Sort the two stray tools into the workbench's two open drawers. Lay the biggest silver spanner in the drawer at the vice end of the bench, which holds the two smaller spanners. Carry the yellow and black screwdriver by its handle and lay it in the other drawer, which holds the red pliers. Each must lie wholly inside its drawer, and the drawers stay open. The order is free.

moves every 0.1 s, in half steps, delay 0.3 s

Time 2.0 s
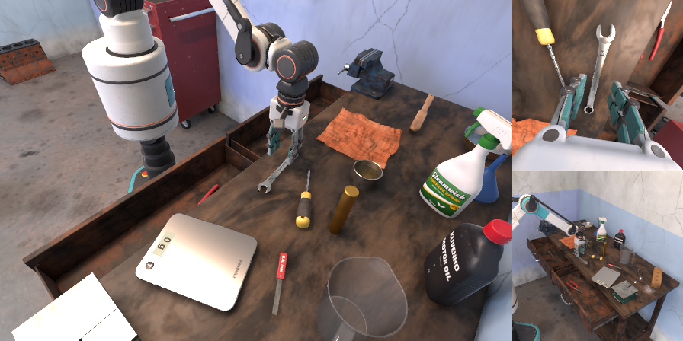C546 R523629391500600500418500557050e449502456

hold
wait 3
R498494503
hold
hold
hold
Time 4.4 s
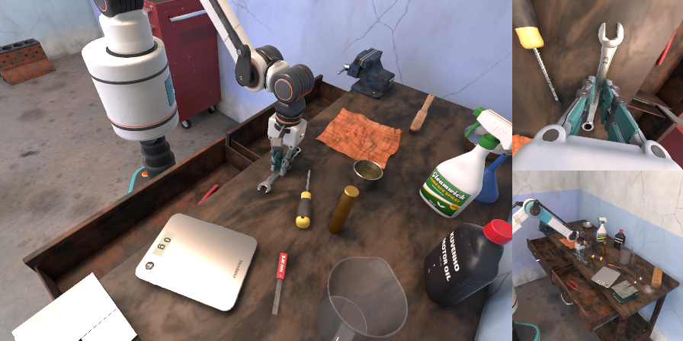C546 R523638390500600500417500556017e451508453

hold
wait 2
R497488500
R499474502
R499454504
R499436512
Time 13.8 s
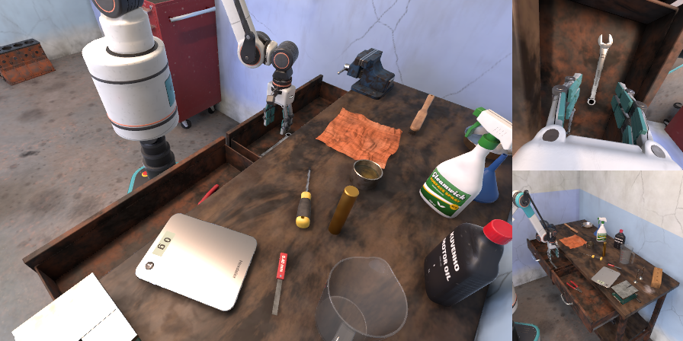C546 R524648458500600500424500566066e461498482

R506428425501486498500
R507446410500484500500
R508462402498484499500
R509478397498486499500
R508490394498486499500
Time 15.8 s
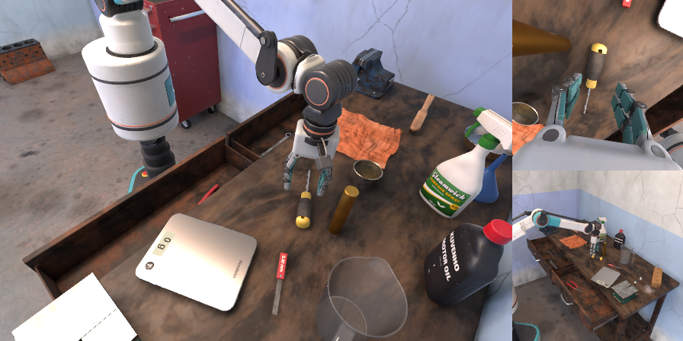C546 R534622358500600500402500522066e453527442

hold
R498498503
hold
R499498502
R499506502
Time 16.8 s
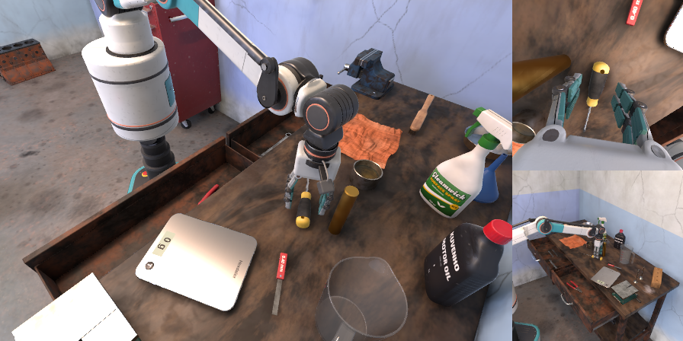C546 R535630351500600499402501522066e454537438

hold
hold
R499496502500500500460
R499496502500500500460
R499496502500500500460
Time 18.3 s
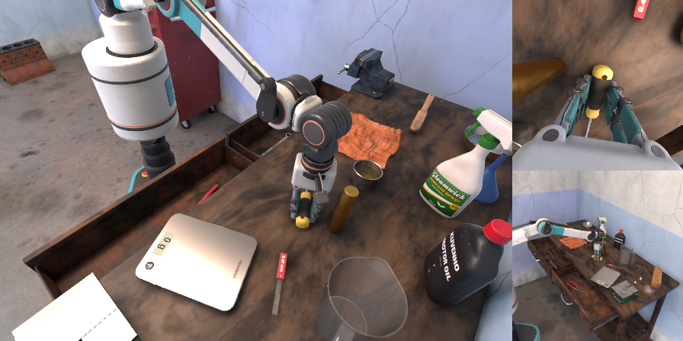C546 R535638351501600498403501523032e455541437

R499486502
R498472503
R493452502
R483436500
R455434497
R428442494500504500500
R407462491502508501500
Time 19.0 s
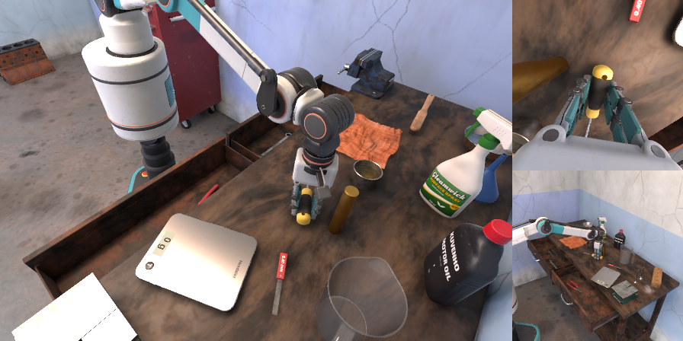C546 R534630351501600498403501523032e453534438

R400484491502510501500
R400496488502512501500
R398498489502512501500
R397496491500514500500
R397496491499514502500
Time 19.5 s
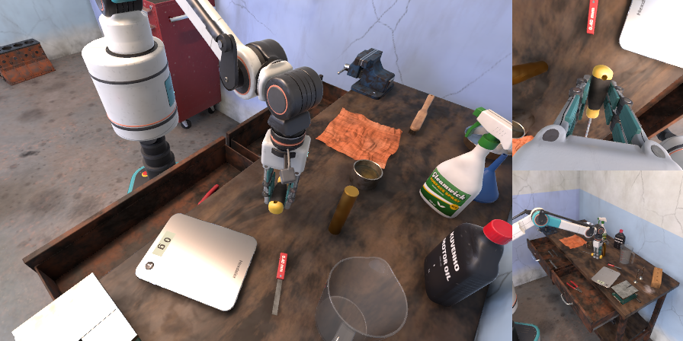C546 R515621349501600498404501528032e443517439

R398496489500514503500
R397496488502514501500
R397496488502514501500
R397496491500514500500
R398496489500514500500
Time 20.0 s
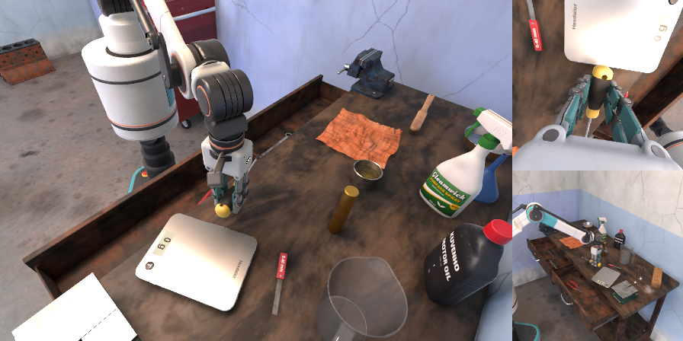C546 R487621345500600498409501541032e431506438

R398496489502514501500
R398496489500514503500
R398496489499514502500
R397500491500514500500
R397508491500514500500
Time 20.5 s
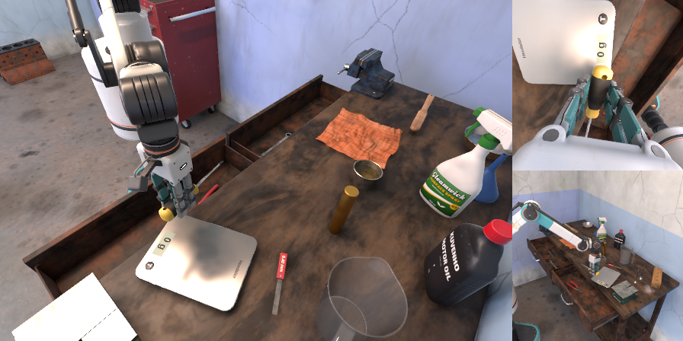C546 R455621341500600499416500554032e415498436

R401520489502512501500
R408530489500510503500
R429540492
R450544498500502500500
R471536499500502500500
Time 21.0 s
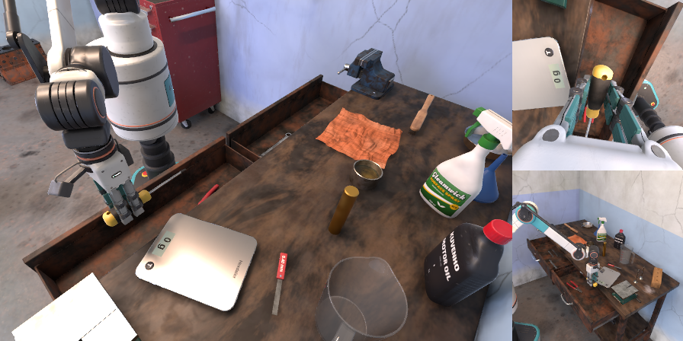C546 R430623338500600499423500563032e405497434

R483522500
R494508501
hold
R500496503
hold
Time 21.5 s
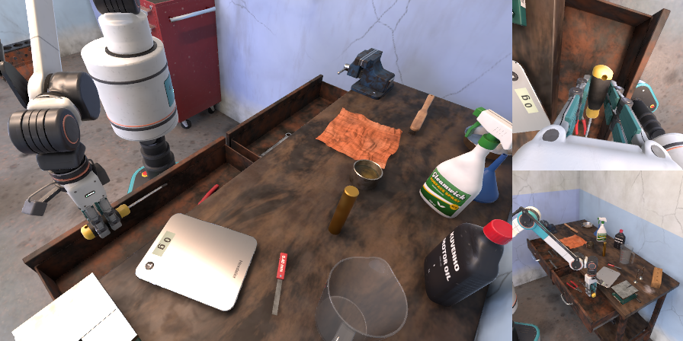C546 R417634337499600499425500566032e401502429

R499498502
R499508502
R499522502
R499546502
R499568502
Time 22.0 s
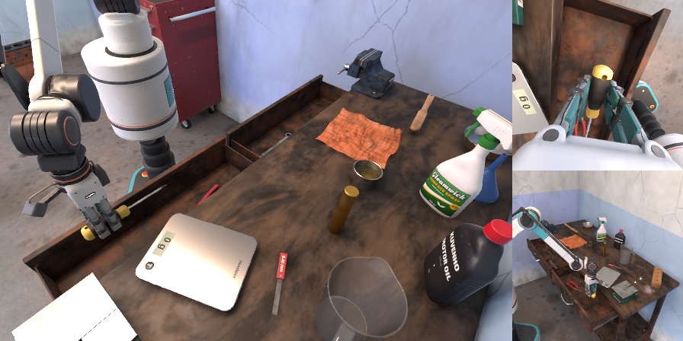C546 R417635337499600499425500566032e401502429

R499586502
R499596502
R499596502
R499588502
R499570502
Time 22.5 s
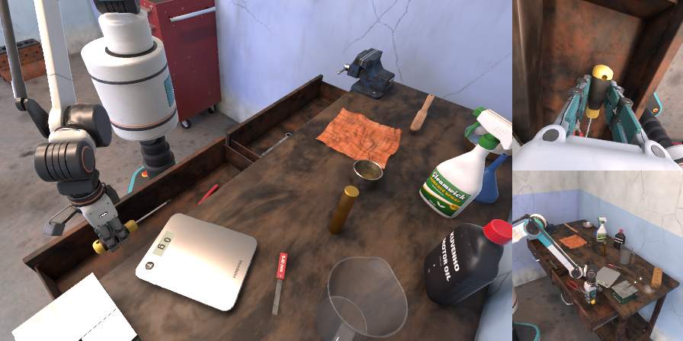C546 R417654337499600499425500566032e402512423

R499548502
R499528502
R499516502
hold
hold
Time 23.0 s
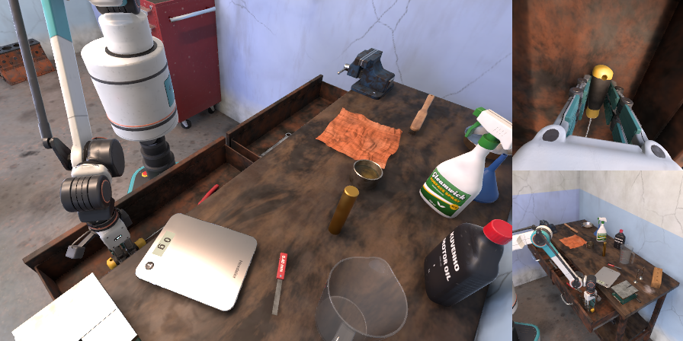C546 R417674337499600499425500566032e403529415

R499498502500500500525
hold
hold
hold
hold
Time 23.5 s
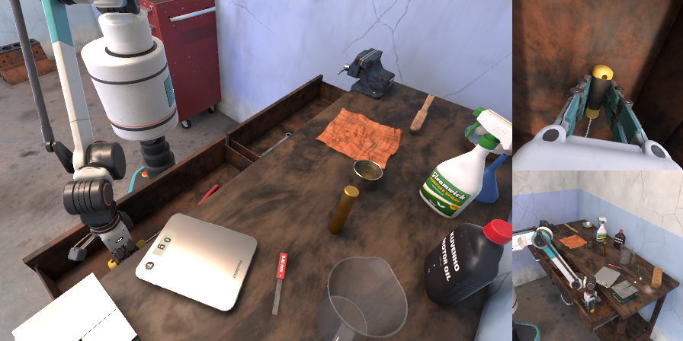C546 R417676337499600499425500566032e403532414

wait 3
R500488500
R500476500
R499460502
R498444503
R499424502
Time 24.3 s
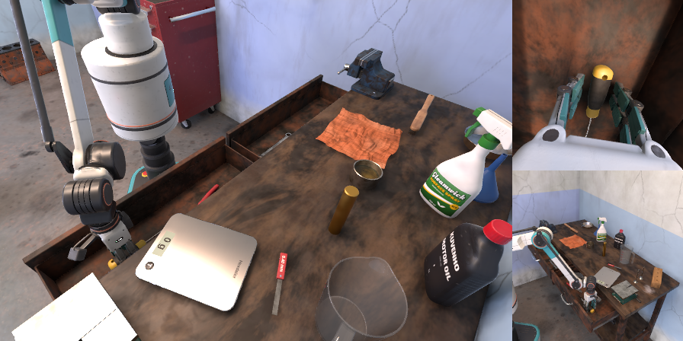C546 R417675337499600499425500566057e403531415

R499410502500500500532
R499406502
R499406502
R499406502
R499408502
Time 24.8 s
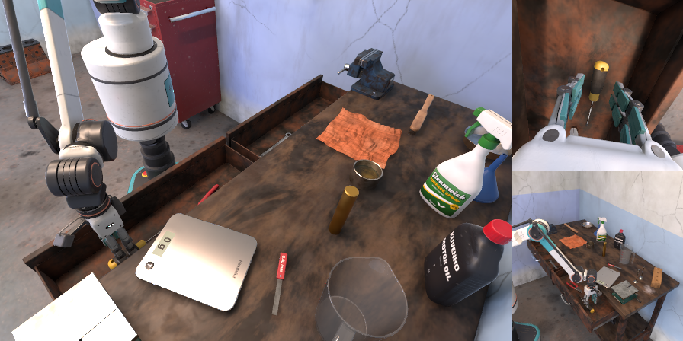C546 R417658337499600499425500566058e402518420

R499420502
R499436502
R499456502
R499474502
R499486502
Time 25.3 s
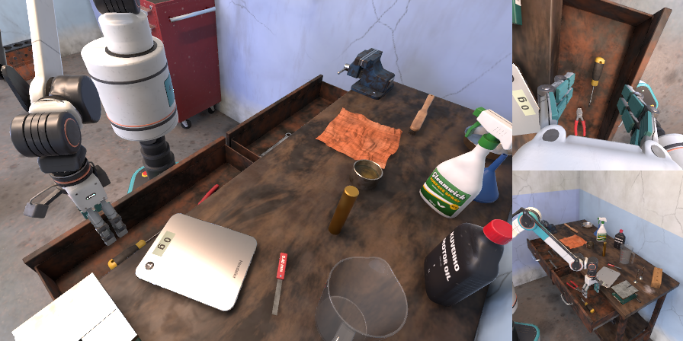C546 R417633337499600499425500566089e401502429

hold
hold
hold
hold
hold
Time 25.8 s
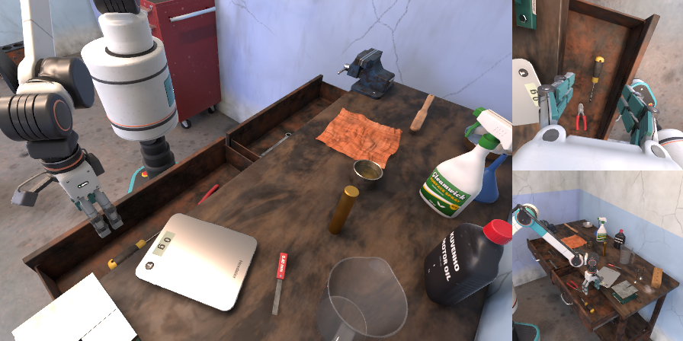C546 R417627337499600499425500566089e400498432

hold
hold
hold
hold
hold
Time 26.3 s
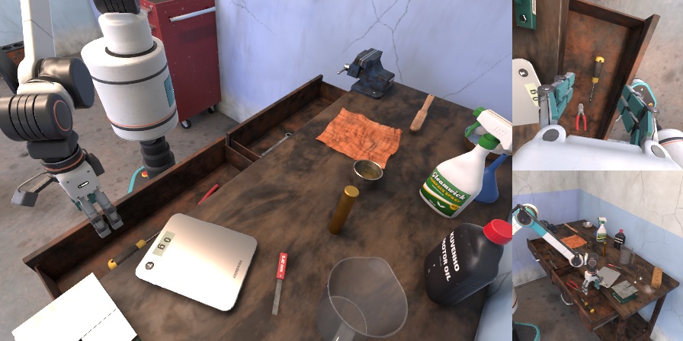C546 R417627337499600499425500566089e400498432

hold
hold
hold
hold
hold
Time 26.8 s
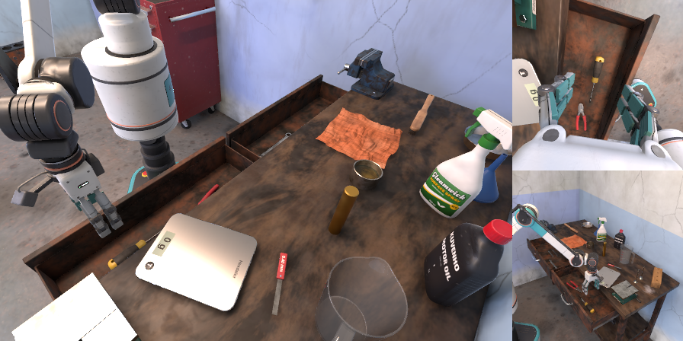C546 R417627337499600499425500566089e400498432

done
